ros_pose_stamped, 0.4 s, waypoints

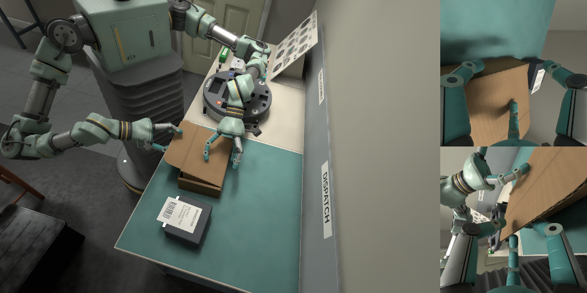R 451 -70 133, 35 86 -36, -33 -25 -91, 30, tips 0 -23 146, 20 11 146, -20 12 146. L 621 15 110, 47 -53 -71, 80 -9 60, 110, tips 0 63 147, 54 -32 147, -55 -31 147. Base. Camera 863 -299 710, -40 45 -80, 63 76 11
right_pose: {position: {x: 0.4512, y: -0.0698, z: 0.1332}, orientation: {x: -0.788, y: 0.243, z: -0.051, w: 0.564}}
right_gripper: {position: 0.0300}
right_thumb: {thumb_x: 0.0000, thumb_y: -0.0230, thumb_z: 0.1462}
right_index: {index_x: 0.0199, index_y: 0.0114, index_z: 0.1465}
right_middle: {middle_x: -0.0199, middle_y: 0.0116, middle_z: 0.1462}
left_pose: {position: {x: 0.6208, y: 0.0149, z: 0.1101}, orientation: {x: 0.738, y: 0.555, z: 0.030, w: 0.382}}
left_gripper: {position: 0.1099}
left_thumb: {thumb_x: 0.0000, thumb_y: 0.0628, thumb_z: 0.1471}
left_index: {index_x: 0.0544, index_y: -0.0319, index_z: 0.1470}
left_middle: {middle_x: -0.0548, middle_y: -0.0313, middle_z: 0.1468}
base: {forward: 0.0000, left: 0.0000, turn_left: 0.000}

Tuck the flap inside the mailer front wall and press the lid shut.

right_pose: {position: {x: 0.4502, y: -0.0701, z: 0.1294}, orientation: {x: -0.788, y: 0.243, z: -0.051, w: 0.563}}
right_gripper: {position: 0.0192}
right_thumb: {thumb_x: 0.0000, thumb_y: -0.0172, thumb_z: 0.1462}
right_index: {index_x: 0.0148, index_y: 0.0092, index_z: 0.1467}
right_middle: {middle_x: -0.0148, middle_y: 0.0089, middle_z: 0.1463}
left_pose: {position: {x: 0.6208, y: 0.0155, z: 0.1098}, orientation: {x: 0.738, y: 0.555, z: 0.030, w: 0.382}}
left_gripper: {position: 0.1095}
left_thumb: {thumb_x: 0.0000, thumb_y: 0.0629, thumb_z: 0.1470}
left_index: {index_x: 0.0538, index_y: -0.0335, index_z: 0.1469}
left_middle: {middle_x: -0.0549, middle_y: -0.0316, middle_z: 0.1468}
